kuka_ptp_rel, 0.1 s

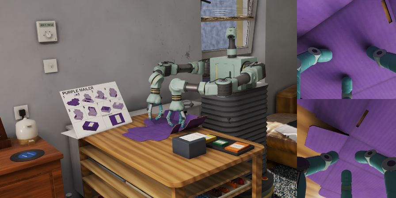R joints 95 15 -102 63 -116 91 113, 653 -102 801, 18 -1 -98, 2 100 -1, 30, tips 0 -23 146, 20 12 147, -20 11 147. L joints 81 10 -83 75 -139 115 115, 552 19 761, 1 2 -100, 2 100 2, 58, tips 0 43 146, 29 -16 144, -30 -17 144. Torso joints 210. Base. Camera 1779 1462 1312, -56 -80 -20, -81 58 -6

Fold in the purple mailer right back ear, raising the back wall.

R: PTP_REL {A1 -0.02, A2 -0.02, A3 0.00, A4 -0.07, A5 0.01, A6 0.00, A7 -0.05}
R: GRIP(29.7)
L: PTP_REL {A1 -0.01, A2 -0.03, A3 0.00, A4 -0.07, A5 0.00, A6 -0.01, A7 -0.04}
L: GRIP(85.2)
L: SET_index({index_x 2.1, index_y -1.8, index_z -0.3})
L: SET_middle({middle_x -1.4, middle_y -2.0, middle_z -0.3})
